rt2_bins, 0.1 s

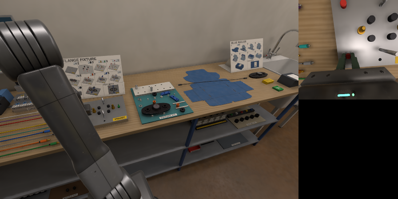R 538 70 44, 21 -4 -98, -18 -98 0, 16. Camera -92 -38 627, 69 -35 -63, -45 -89 0

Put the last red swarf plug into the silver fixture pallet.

0 128 128 128 128 128 128 182
